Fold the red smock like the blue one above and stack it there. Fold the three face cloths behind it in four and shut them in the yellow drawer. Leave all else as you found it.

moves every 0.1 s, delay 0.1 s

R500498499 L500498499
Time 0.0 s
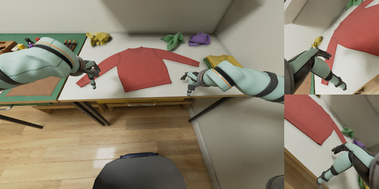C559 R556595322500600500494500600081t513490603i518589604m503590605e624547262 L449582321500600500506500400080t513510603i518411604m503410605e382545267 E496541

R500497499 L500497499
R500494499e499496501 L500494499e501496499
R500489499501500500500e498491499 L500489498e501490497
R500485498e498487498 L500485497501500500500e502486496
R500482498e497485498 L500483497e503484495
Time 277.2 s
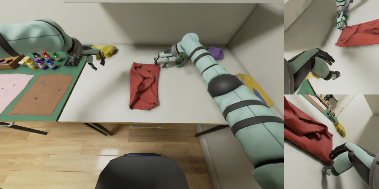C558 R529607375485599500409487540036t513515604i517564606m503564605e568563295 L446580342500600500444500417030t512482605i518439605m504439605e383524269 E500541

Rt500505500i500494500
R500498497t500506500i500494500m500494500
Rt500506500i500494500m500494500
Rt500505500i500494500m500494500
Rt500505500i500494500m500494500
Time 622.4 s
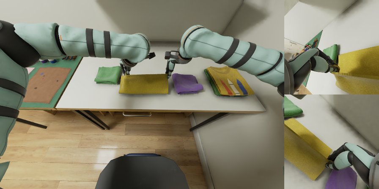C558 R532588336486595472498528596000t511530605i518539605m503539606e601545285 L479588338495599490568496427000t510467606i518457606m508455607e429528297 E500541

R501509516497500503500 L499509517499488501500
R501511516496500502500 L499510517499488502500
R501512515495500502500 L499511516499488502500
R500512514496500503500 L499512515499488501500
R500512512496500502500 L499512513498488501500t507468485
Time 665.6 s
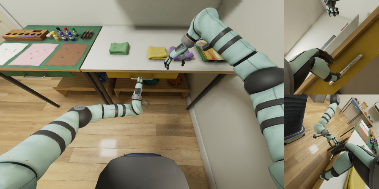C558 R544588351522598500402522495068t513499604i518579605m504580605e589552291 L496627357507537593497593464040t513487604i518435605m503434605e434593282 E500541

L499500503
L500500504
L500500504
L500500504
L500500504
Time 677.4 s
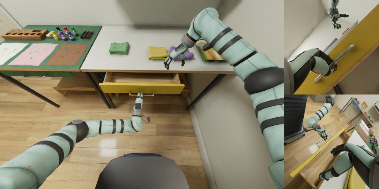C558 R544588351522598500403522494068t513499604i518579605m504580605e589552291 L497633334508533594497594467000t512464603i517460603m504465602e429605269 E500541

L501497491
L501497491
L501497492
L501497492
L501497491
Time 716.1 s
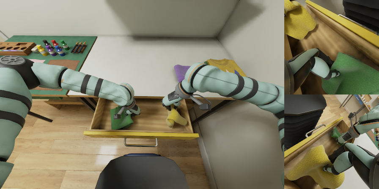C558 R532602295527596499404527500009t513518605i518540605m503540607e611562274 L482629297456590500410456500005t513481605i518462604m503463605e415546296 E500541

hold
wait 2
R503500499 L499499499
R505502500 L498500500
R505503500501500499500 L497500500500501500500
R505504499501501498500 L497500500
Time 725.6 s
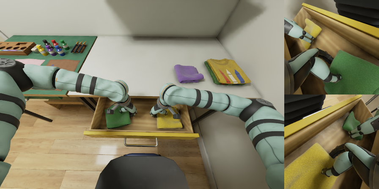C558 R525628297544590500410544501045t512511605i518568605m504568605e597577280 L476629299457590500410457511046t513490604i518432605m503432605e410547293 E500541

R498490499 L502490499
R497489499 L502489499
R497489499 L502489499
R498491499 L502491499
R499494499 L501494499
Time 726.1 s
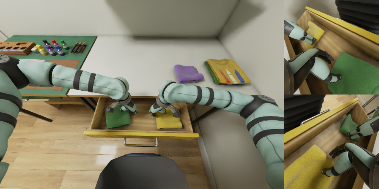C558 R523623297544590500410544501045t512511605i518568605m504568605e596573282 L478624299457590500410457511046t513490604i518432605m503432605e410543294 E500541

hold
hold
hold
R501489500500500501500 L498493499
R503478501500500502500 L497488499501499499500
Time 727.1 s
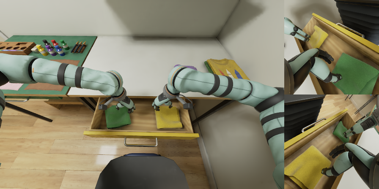C558 R527607299537593500407537501045t512511605i518568605m504568605e601564282 L475613299461592501408462507046t513490604i518432605m503432605e405537291 E500541

R516475518499500504500e510491494 L492480499501499497500
R518478521500500503500 L489483499500498497500
R519479523501500503500 L487485499500499497500
R518480524500500503500 L485486499500499498500
R518483525500500503500 L483487500500499498500
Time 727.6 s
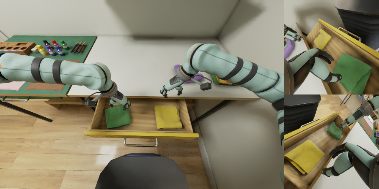C558 R536594311530595500405530501045t512511605i518568605m504568605e607557279 L469604299467594501406467505046t513490604i518432605m503432605e396532285 E500541

R517487527501500503500 L482489500500499497500
R516491528501500502500 L482490500500499497500
R516496530500500501500 L481489500500499498500
R515498531500500502500 L481489500500499498500
R514499532 L482489500500499498500
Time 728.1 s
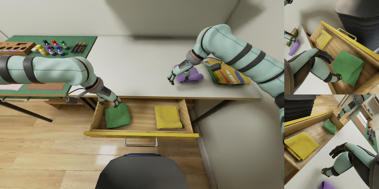C558 R546590327525597499403525500045t512511605i518568605m504568605e608555279 L459599299472596500404472503046t513490604i518432605m503432605e386530275 E500541

R514500532501500501500 L482489500500499498500
R515501532501500501500 L481489500500499497500
R514500532501501502500 L481490500500499497500
R513500530 L483490500501499498500
R513500528501500501500 L484490500501499498500
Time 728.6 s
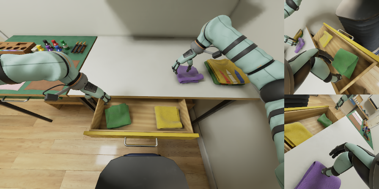C558 R554590346521598499402521501045t512511605i518568605m504568605e601555284 L449593300477597500403477501046t513490604i518432605m503432605e378528264 E500541

R511500524 L486491499500500498500
R509500520502500500500 L489493499
R505499511 L494496499
L498498499500499500500
hold
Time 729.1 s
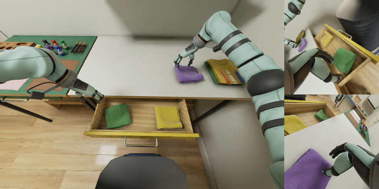C558 R558591356519598500402519501045t512511605i518568605m504568605e592554290 L444591300480598501402480501046t513490604i518432605m503432605e375526257 E500541

R500499498500500500500 L501498499500500500500
hold
hold
R500504499
R500510499
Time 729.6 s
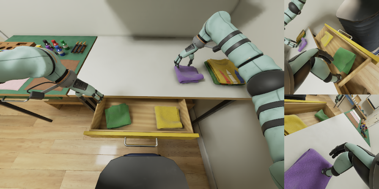C558 R558591356519598500402519501045t512511605i518568605m504568605e592554290 L444590300480598500402480500046t513490604i518432605m503432605e375526257 E500541

R499514500
R499516500
R499518499
R499517499
R499515500
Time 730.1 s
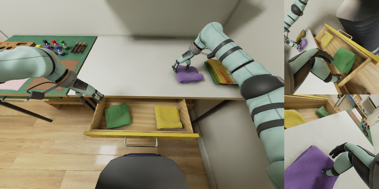C558 R558601357519598500402519501045t512511605i518568605m504568605e591558290 L444590300480598500402480500046t513490604i518432605m503432605e375526257 E500541

R500512499501500499500
R500506499
hold
hold
hold
hold
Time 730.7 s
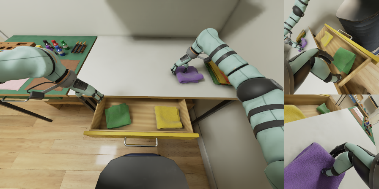C558 R557606357520598500402520501045t513511605i518568605m504568605e590561290 L444590300480598500402480500046t513490604i518432605m503432605e375526257 E500541

R501499498
R501500498
hold
R500500499
R501500499
R501500498t500499499
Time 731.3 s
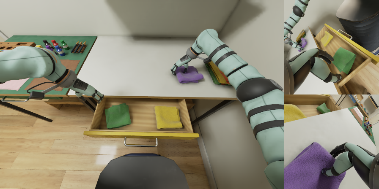C558 R558606357520598500402520501045t513511605i518568605m504568605e590561290 L444590300480598500402480500046t513490604i518432605m503432605e375526257 E500541

hold
hold
Rt501499500
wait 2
Rt500506501i500495500m500495500
hold
Ri500495500m500495500
R500500499t500505500i500495500m500495500
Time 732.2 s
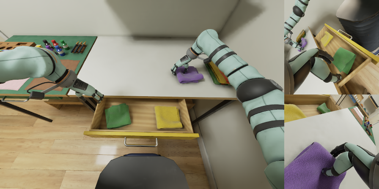C558 R558606357520598500402520501039t512513605i518564605m504564605e590562289 L444590300480598500402480500046t513490604i518432605m503432605e375526257 E500541

Rt500505500i500495500m500495500
R500501499i500495500m500495500
Rt500505500i500494500m500495500
Rt500506500i500494500m500495500
Rt500507500i500494500m500495500
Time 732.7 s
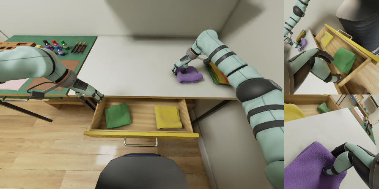C558 R558607358521598500402521501031t513514605i518558606m504558605e590562290 L444590300480598500402480500046t513490604i518432605m503432605e375526258 E500541

R501501499t500505500i500494500m500495500
Rt500502499i500494500m500495500
R500501498i500494500m500494500
Ri500493499m500494499
R501501499i500493499m500494499
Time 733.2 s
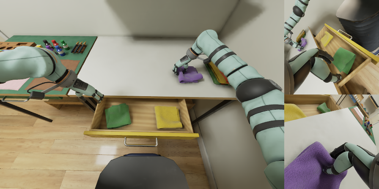C558 R558607357521598500402521501023t512515605i518550606m504550606e590562290 L444591300480598500402480500046t513490604i518432605m503432605e375526258 E500541

R501501499i499493500m500494500
Ri499494499
R501502499i499493499m500495500
Ri500494498m500493499
hold
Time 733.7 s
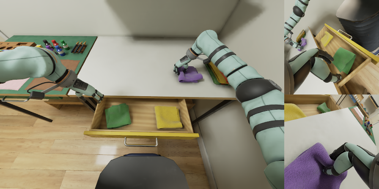C558 R558607358521598501402521501017t512514605i518543606m504545606e590562290 L444590300480598500402480500046t513490604i518432605m503432605e375526258 E500541

Rt501515498i499493497m500496497
Rt502527493i498488494m500493495
R502502498t504535489i498482491m501491494
hold
Rt504532489i497484491m502491495
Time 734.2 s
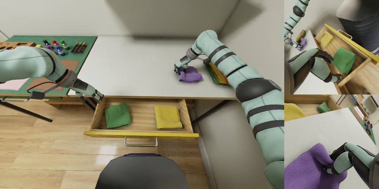C558 R558607358521598501402521501007t512519604i518537604m502539604e590562290 L444590300480598500402480500046t513490604i518432605m503432605e375526258 E500541

Rt504532488i498483490m502490495
Rt504533488i497482490m503489495
R501503499
Rt504534487m501489494
hold
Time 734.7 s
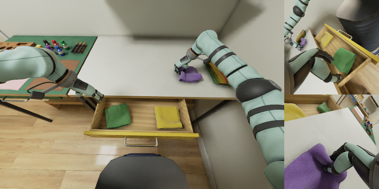C558 R558607358521598501402521501006t512519604i518537604m503539605e590562290 L444591300480598500402480500046t513490604i518432605m503432605e375526258 E500541

Rt504535487
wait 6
R501498499
R502497499
R502497498499500501500
R502494498
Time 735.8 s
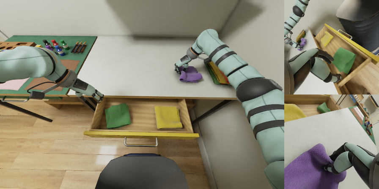C558 R558606357521598500402521501005t513521605i518537604m503539605e590562290 L444590300480598500402480500046t513490604i518432605m503432605e375526257 E500541

R502491498500500501500
R502490498
R503490498500501501500
R502490499
R502490499500500499500
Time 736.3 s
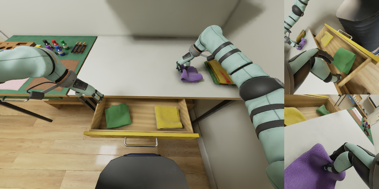C558 R559602357519598500402519501004t513521605i518538604m503539605e591559289 L444590300480598500402480500046t513490604i518432605m503432605e374526257 E500541

R502491498500500497500
R502491498499500496500
R502490498500500496500
R502490498500500497500
R502492498500500497500
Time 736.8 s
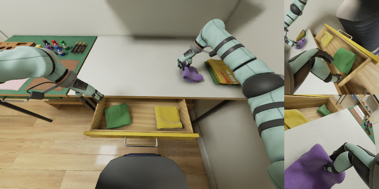C558 R560598357525597499403525501004t513521605i518538604m503539605e591557290 L444590300480598500402480500046t513490604i518432605m503432605e375526257 E500541

R502493498500500497500
R502493498500500497500
hold
hold
hold
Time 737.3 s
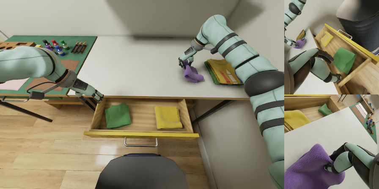C558 R561595357529596499404529501004t513521605i518538604m503538605e591555290 L444590300480598500402480500046t513490604i518432605m503432605e375526257 E500541

hold
hold
R500498498
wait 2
R501493498
R503487497500500498500
R504483496500500497500
R503481496500499497500
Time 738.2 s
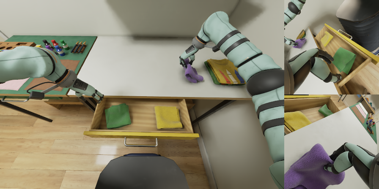C558 R562592356531595499405531501004t513521605i518538604m503538605e591553290 L444590300480598500402480500046t513490604i518432605m503432605e375526257 E500541

R503479496500500496500
R502479495500500496500
R500480493500500496500
R499481491500500497500
R496481489500500498500
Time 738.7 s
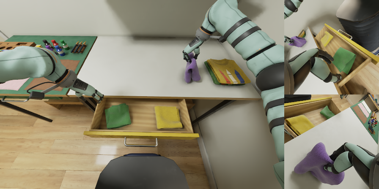C558 R563581354537593500407537501004t513521605i518537604m503538605e593547290 L444590300480598500402480500046t513490604i518432605m503432605e375526257 E500541

R494482488
R492483487500500499500
R491485486500500498500
R491487486
R489489485
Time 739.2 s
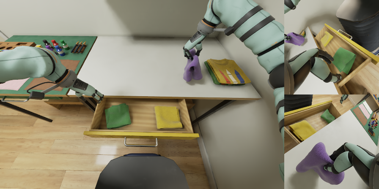C558 R559573348540592500408540501004t513521605i518537604m503538605e596542288 L444590300480598500402480500046t513490604i518432605m503432605e375526257 E500541

R487492485
R487495485
R486497484
R485498483499500500500
R485498483
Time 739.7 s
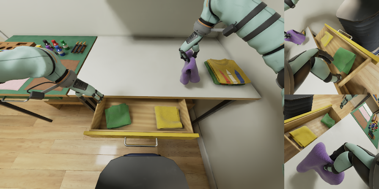C558 R551570339540591500409540501004t513521605i518537604m503538605e598540287 L444590300480598500402480500046t513490604i518432605m503432605e375526257 E500541

R485498484
R485498484500500500500
R486498484
R486498484
R485497484
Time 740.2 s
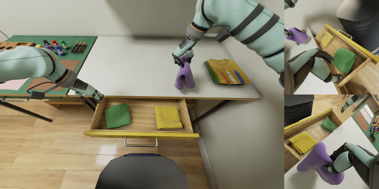C558 R543570331541591500409541501004t513521605i518537604m503538605e599539287 L444590300480598500402480500046t513490604i518432605m503432605e375526257 E500541

R485497484
R485498484
R485498484
R486498484
R486498483
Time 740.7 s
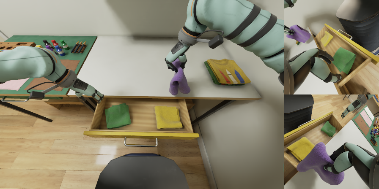C558 R534569322541591500409541501004t513521605i518537604m503538605e597537288 L444590300480598500402480500046t513490604i518432605m503432605e375526257 E500541

R486499483
R486500483
R487501483
R488502483
R489503482500500501500
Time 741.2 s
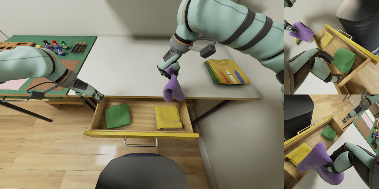C558 R526570313541591500409541501004t513521605i518537604m503538605e595537289 L444590300480598500402480500046t513490604i518432605m503432605e375526257 E500541

R489504482
R489504482
R488503482
R488504482499500501500
R489505483
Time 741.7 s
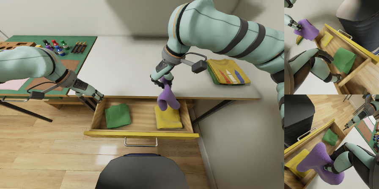C558 R520573304540592500408540501004t513521605i518537604m503538605e593537290 L444590300480598500402480500046t513490604i518432605m503432605e375526257 E500541

R491506484500500501500t503534486
R492508486
R493510489
R494514491
R496517494e496518502
